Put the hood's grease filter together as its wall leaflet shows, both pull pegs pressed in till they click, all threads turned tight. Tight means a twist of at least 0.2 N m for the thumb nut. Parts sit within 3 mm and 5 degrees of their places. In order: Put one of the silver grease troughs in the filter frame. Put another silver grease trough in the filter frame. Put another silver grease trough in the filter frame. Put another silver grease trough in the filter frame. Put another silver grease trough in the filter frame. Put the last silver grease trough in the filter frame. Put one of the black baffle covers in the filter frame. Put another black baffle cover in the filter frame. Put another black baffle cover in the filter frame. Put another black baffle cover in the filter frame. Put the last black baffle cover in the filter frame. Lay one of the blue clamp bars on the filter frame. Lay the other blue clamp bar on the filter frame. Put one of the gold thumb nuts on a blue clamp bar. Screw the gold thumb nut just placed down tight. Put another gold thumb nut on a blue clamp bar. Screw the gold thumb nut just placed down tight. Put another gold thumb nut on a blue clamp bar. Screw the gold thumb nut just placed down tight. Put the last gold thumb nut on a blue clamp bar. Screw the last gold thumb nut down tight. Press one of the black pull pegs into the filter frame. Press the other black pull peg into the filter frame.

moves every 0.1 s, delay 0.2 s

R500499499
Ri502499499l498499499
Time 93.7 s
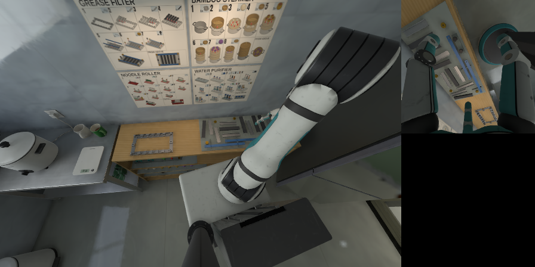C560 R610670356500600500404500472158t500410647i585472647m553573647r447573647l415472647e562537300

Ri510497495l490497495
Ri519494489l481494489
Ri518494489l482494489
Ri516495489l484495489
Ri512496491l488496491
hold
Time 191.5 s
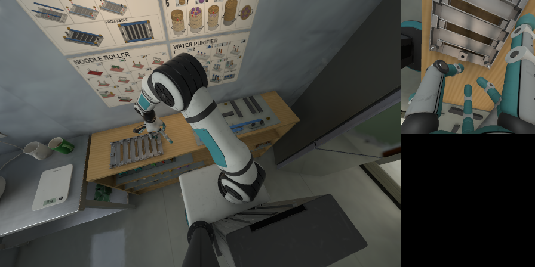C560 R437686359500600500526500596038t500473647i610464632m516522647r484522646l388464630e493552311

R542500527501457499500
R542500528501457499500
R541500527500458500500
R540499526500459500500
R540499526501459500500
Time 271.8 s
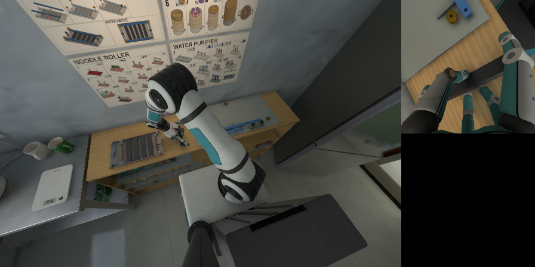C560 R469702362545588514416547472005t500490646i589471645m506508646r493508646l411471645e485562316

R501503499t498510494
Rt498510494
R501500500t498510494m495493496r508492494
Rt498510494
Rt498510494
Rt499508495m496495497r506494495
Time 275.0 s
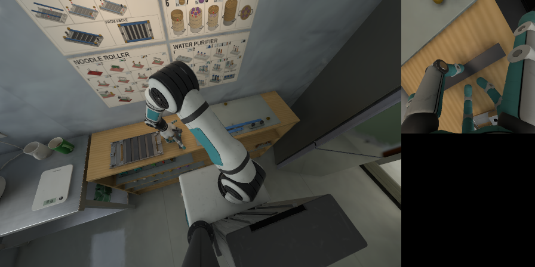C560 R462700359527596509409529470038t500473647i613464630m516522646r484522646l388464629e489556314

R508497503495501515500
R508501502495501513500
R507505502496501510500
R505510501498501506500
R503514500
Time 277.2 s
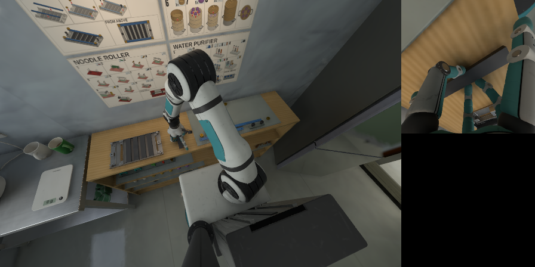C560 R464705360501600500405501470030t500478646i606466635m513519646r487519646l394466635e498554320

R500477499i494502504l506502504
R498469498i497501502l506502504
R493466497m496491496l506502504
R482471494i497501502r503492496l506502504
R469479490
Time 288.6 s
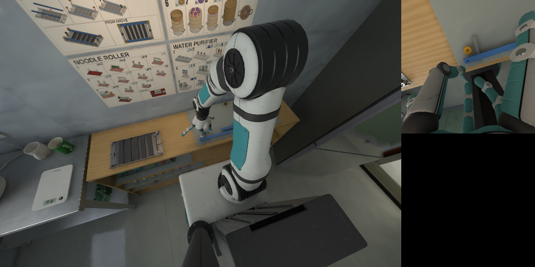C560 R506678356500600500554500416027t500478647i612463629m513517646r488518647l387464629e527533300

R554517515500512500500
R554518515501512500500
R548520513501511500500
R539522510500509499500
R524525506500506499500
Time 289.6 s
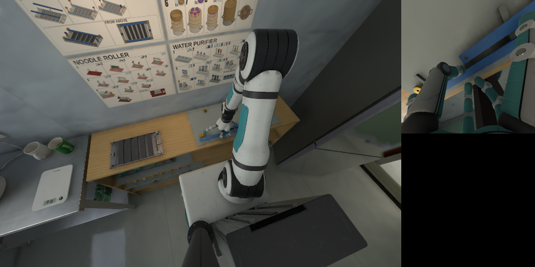C560 R541700365500600499528500404027t500478647i612463629m513517646r488518647l387464629e540545324

R500502500
hold
hold
hold
Rt500504500m498498500r502497500
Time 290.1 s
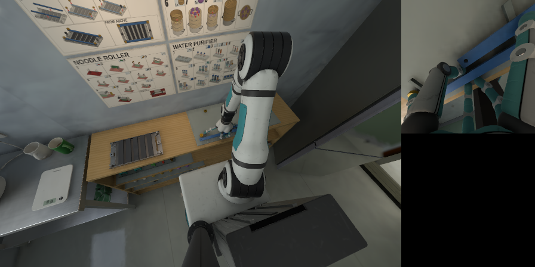C560 R541703365500600500528500404027t500478647i612463629m513517646r488518647l387464629e540546325

Rt500506500m497496500r503495500
hold
Rt500501500m497496500r503495500
Rt500505497m498497498r502496497
Rt500511494i496502504m495493496r505492495l505501504
Rt500517490i494502505m493490492r507489491l506502505
Rt500517490i494502505m493489493r508488492l506502505
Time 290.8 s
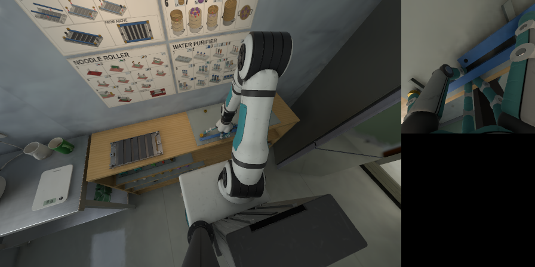C560 R541703365500600500528500404020t500481647i612463629m510515647r490514648l387464629e539546325

Rt500517490i494502505m494488493l506502505
Ri494502505m495489494r506488493l506502505
Ri494502505l506502504
Ri494502504r505487493l506502504
Ri494502504m496488493r504487493l507502504
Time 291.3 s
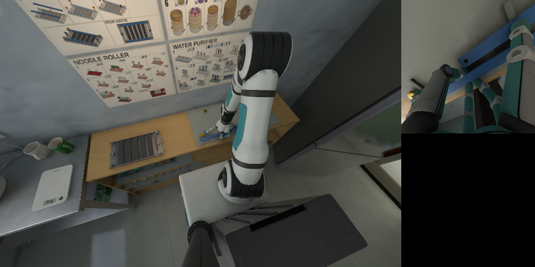C560 R541703365500600500528500404017t500483646i605466636m508514646r492514646l397467637e539546325

R500498499i494502504l507502504
R500497499i494502504l507502504
R501494499i494502504m497488494l506502503
R501491499i494502504l506502503
R500485499
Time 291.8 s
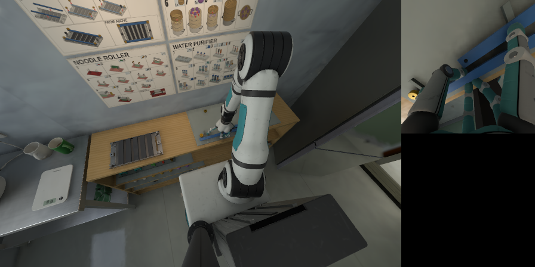C560 R541702365500600500528500404016t500483646i600468640m508514645r492514646l406470643e539546324

R500478499
R497472499500495500500
R491471499500488500500r503487494
R481477499500477500500
R471485498500465500500
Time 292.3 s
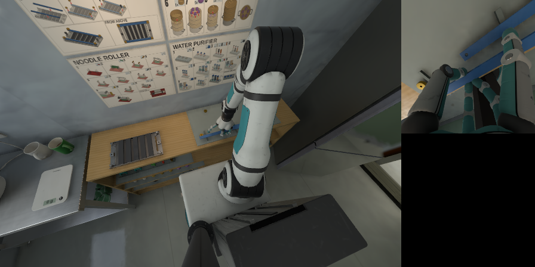C560 R540692365500600500533500406017t500483646i595469643m509514646r492514646l411471645e538539314

R463492497500455500500
R458497497500449501500m498487494r503486493
R455500497500446501500
R454501497500445501500
R454501497500445500500
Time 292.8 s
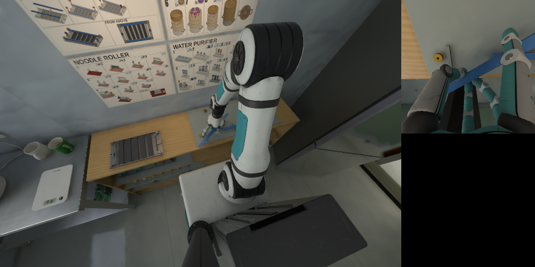C560 R521686364500600500589500455017t500483646i595469643m509514646r491513646l411471645e530538310

R455501497500445500500
R455501497499445501500
R455501497499445501500
R455500497500445501500
R455500497500445501500
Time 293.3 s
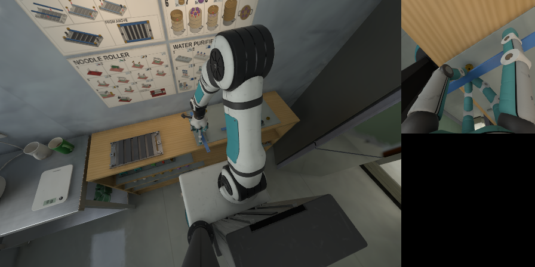C560 R496687363501600500585500553017t500483646i595469643m509514646r491513646l411471645e518540312

R455501497500444501500
R456501497499444501500
R456500496499445501500
R455500497500445501500m499486493r502485493
R455500496500445501500
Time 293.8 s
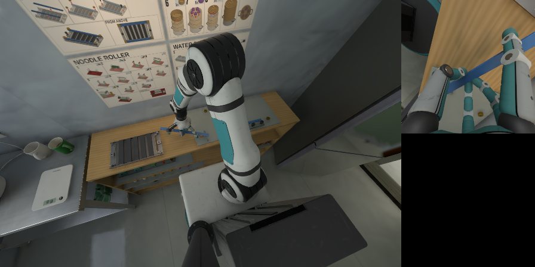C560 R472688362501600500497500600017t500483646i595469643m509513646r491513646l411471645e507545312

R456500496500445501500
R456500495500445501500
R456500495500444501500
R456501495500444500500
R456501495500445500500
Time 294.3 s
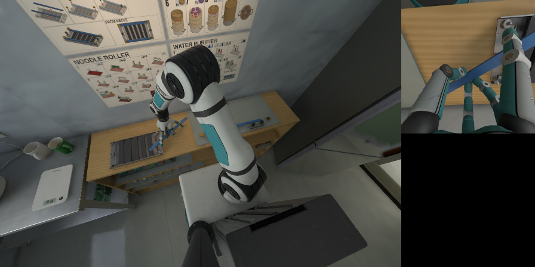C560 R447689360501600500413501549017t500483647i595469643m510513645r491513646l411471645e495551312

R456500495500445501500
R456500494500445501500
R456500495500445501500m499488494r501486493
R455500498500444501500
R455500500500444501500
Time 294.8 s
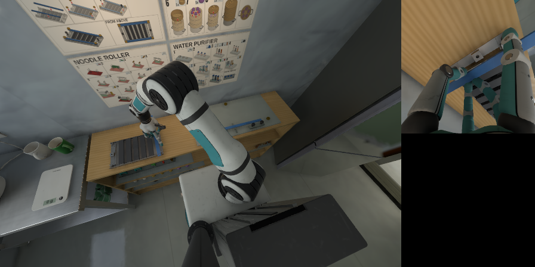C560 R423690358501600500413501450017t500483647i595469643m510513645r491513646l411471645e483561312

R454500500500445501500
R457500500500448501500
R462500500500454501500
R471499499500463501500
R481499499501475501500
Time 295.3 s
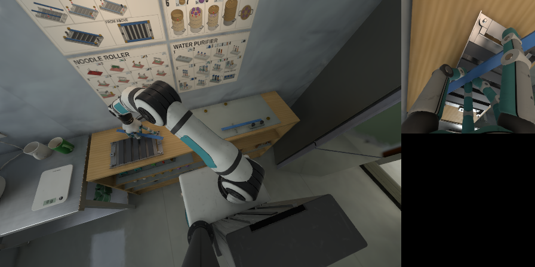C560 R399690359500600500495500400017t500483647i595469643m510513645r491513646l411471645e472576313

R490499499501486501500m500488495r500486494
hold
hold
hold
hold
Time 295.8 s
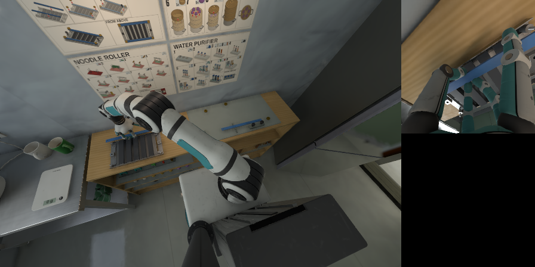C560 R391691359500600500528500404017t500483647i595469643m510513646r491513646l411471645e469580312

R501498500500500500500
R501497500
hold
R502498499t500519489
hold
hold
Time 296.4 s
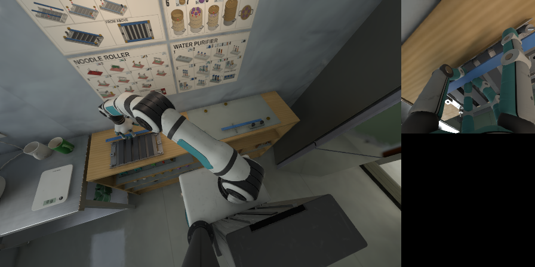C560 R391690359500600500528500404017t500483647i595469643m510513646r491513646l411471645e469580312

R501504500
R500510501
R500514501
R501515501500499500500
R501511500
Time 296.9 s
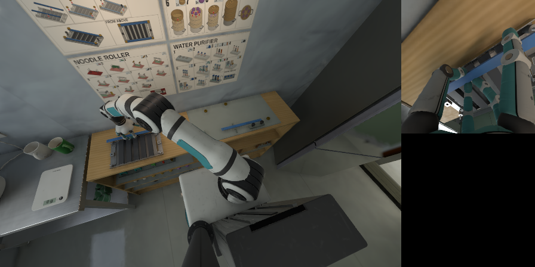C560 R390694359500600500528500404017t500483647i595469643m510513646r491513646l411471645e468582313

R501506500
R501501499
R502499498
R502500498
R503500498
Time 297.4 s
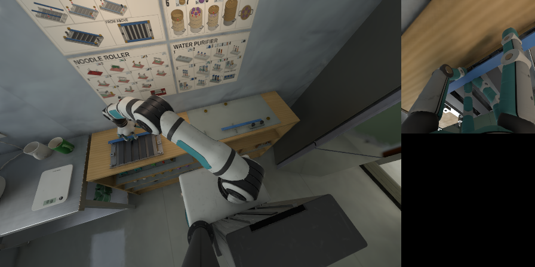C560 R390698359500600500529500404017t500483647i595469643m510513646r491513646l411471645e467585314

R502500498
R501500497
R502500497
hold
R502498499
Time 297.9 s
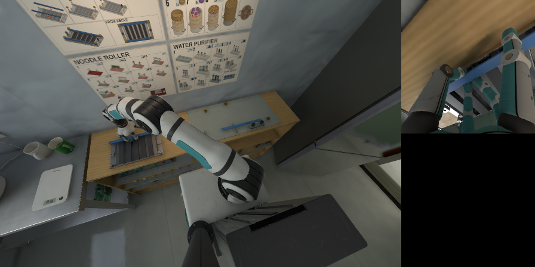C560 R391699358500600500529500404017t500483647i595469643m510513646r491513646l411471645e467584313

R501498498
R501498498
R502499498
R502499499m501488495r499486494
R501499501
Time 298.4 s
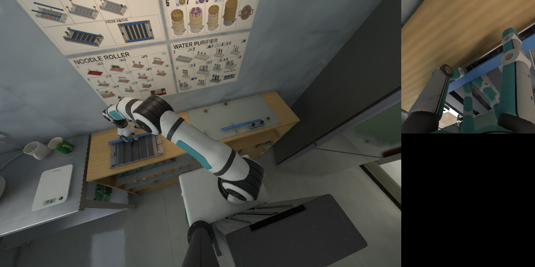C560 R391699358500600500529500404017t500483647i595469643m510513646r491513646l411471645e467584313

R500499501
R501500501
hold
hold
hold
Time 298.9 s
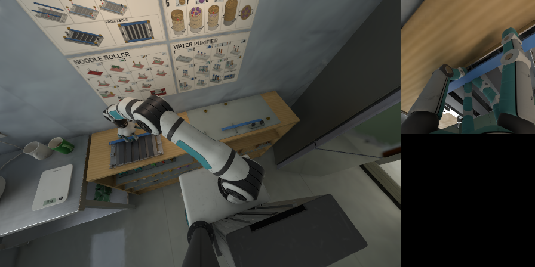C560 R391699359500600500529500404017t500483647i595469643m510513646r490513646l411471645e467585313

R501499499
R501500500
R501500500
R501500499t500515492m501491497r500490496
Rt500505498m500497499r500496499
Rt500499500m500501500r499500500
Rr499501500
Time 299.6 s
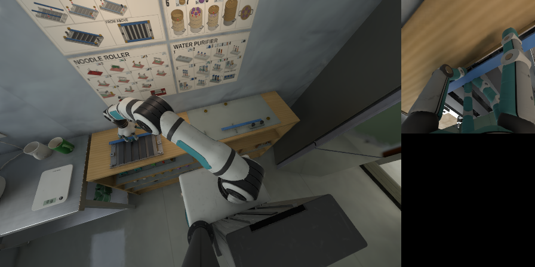C560 R391699359500600500529500404017t500482647i595469643m510513646r491513646l411471645e467585313

Rt500500499m501501500
R501500500t500500499r498501500
Rt500498499m503502500r497503500
Rt500496500m504504500r495504501
Rm505504500r495504501
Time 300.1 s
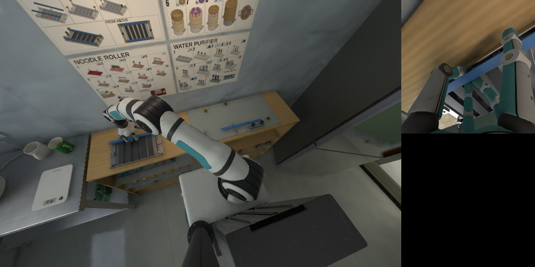C560 R391700359500600500529500404020t500480647i595469643m510515646r491514646l411471645e467585314

Rt500498500m504504500r495504501
hold
R501495499m501501501
R502488499500501500500m499499501r497503502
R505477500500504500500i505498497r500501501l493498497
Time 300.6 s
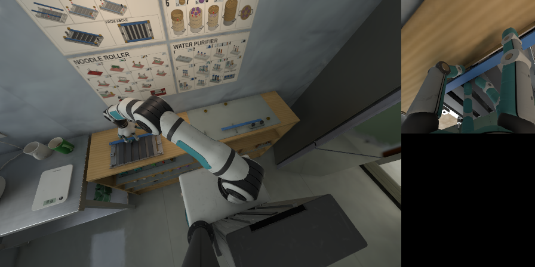C560 R391700359500600500529500404030t500476647i595469643m515519645r486517645l411471645e467585313

R512471501500510500500i510497493r501500500l485495491
R524474503500521500500i513496490m499500500r502499500l484495491
R536482505500532500500i511496491l486495490
R543488507500538500500i509497492l490497492
R544491506500539500500
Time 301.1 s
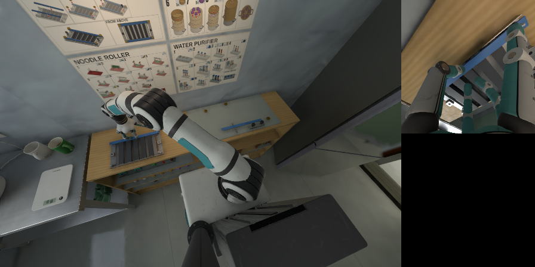C560 R396689359500600500512500401031t500476647i603467638m513518646r485519647l399467638e472575313

R535494504500532500500i504499497l498499498
R524496502500522499500l498499498
R512498501500511499500
Rl497499497
R502499500
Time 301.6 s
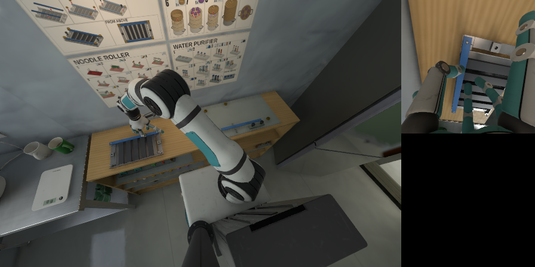C560 R415685362500600500452500412030t500476647i613463629m513518646r486518647l393465635e482562313

hold
R502498499500501500500t500501500r501499500l493498494
R507498500500508500500t500503498i499500501m499498499r502497498l494498494
R515498501500517500500t500501500i499500500m500500501r501500500l494498494
R527497503500530500500
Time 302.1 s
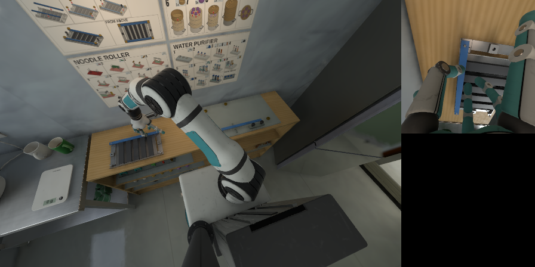C560 R416685362500600500449500414029t500477647i613463629m513518646r487518647l392465634e483562313

R536496504500542500500i501500499m500500501
R543496504500550500500i502499498
R545496504500554500500i502499498
R545496504500554500500i504499496
R545496504500554500500
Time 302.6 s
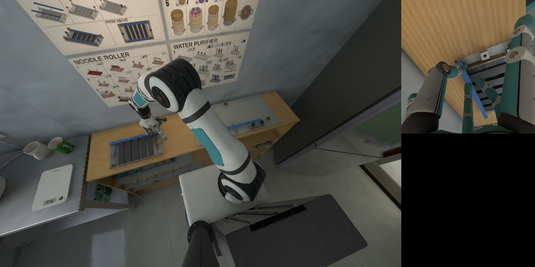C560 R430684364500600500409500458028t500478647i610464632m513518647r487518647l388463629e490555313

R545496505500554500500
R545496505500555500500
R546496504500555500500
R546496504500554500500
R545496505499554500500
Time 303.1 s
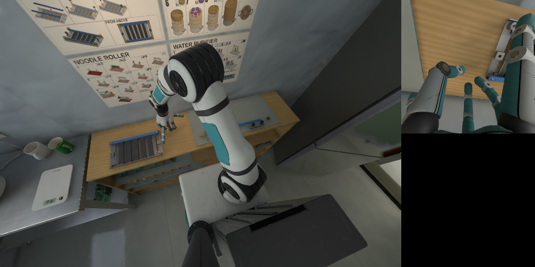C560 R454683366500600500417499555028t500478647i611464631m513518647r487518647l387463629e502547312

R545496505499554500500
R545496505500554499500
R545496504500554499500
R545496504500554499500
R546496505500555500500
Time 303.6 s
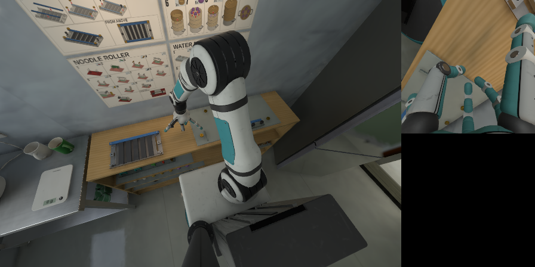C560 R480681369500600500513500599028t500478647i611464631m513518647r487518647l387463629e515541311

R546497505500555500500
R545497504500554499500
R545496504500554499500
R545496504500554499500
R545496505500554500500
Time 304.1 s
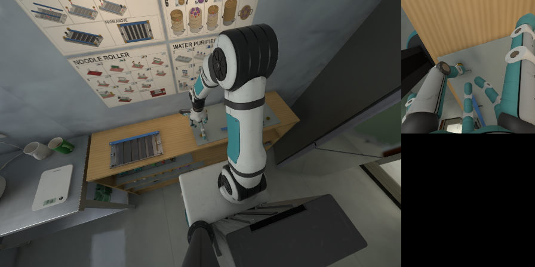C560 R504680371500600500591500541028t500478647i611464631m513518647r487518647l387463629e526538310

R545497504500554500500
R545496504500554499500
R545496504500554499500
R543496504500552499500
R540497504500548499500
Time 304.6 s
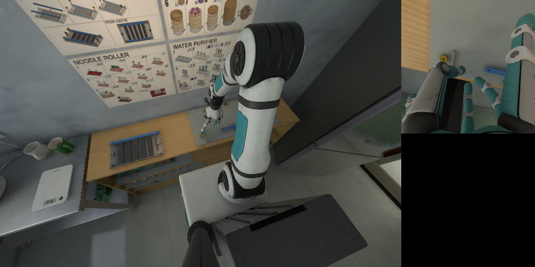C560 R526678373499600500588500453028t500478647i611464631m513518647r487518647l387463629e533537309

R530498503500536499500
R520498501500523499500
R509498500500511499500
R503499500
hold
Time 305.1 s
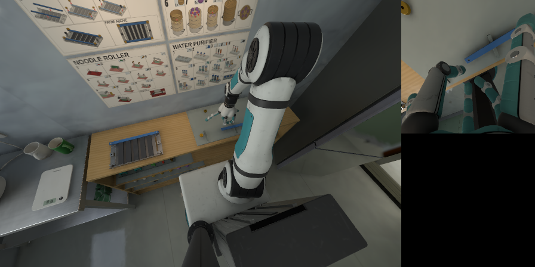C560 R544677375500600500529500404028t500478647i611464631m513518647r487518647l387463629e540537309

R500499499500500500500
R501500500
R509503502
R520507505500500501500
R535512510
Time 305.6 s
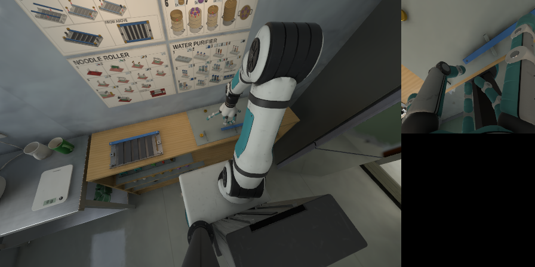C560 R546678376500600499528499404028t500478647i611464631m513518647r487518647l387463629e541537310

R547517513500500501500
R552519515500500501500
R552520514500500501500
R546521512500500501500
R538523510
